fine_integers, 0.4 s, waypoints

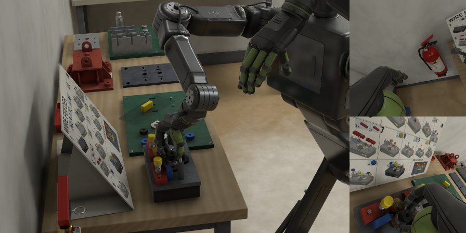R 469 -82 966, -1 0 -100, 24 -97 -1, 30, tips 15 25 124, 24 69 125, 6 69 125, -10 41 63, -22 40 57. L 403 212 1278, 0 0 -100, -100 0 0, 96, tips 15 12 123, 21 -106 124, 4 -106 125, -13 -107 122, -28 -104 102. Base. Camera 1109 1028 1766, -45 -76 -47, -85 53 -4
46879,-8167,96590,-31133,-3773,73,2980,1501,2455,12418,2384,6922,12512,588,6948,12532,-1007,4113,6336,-2171,3971,5725,40277,21225,127817,22219,-22174,-13,9600,1504,1199,12309,2110,-10564,12424,398,-10618,12530,-1254,-10690,12154,-2814,-10437,10222,0,0,0

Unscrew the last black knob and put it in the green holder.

46923,-8286,96508,-29549,10509,55,3010,1524,2489,12423,2382,6840,12508,589,6954,12529,-978,4009,6619,-2097,3883,5866,40307,21194,127820,22214,-22174,-12,9600,1504,1199,12309,2109,-10564,12424,398,-10618,12530,-1254,-10690,12154,-2814,-10437,10222,0,-1,0
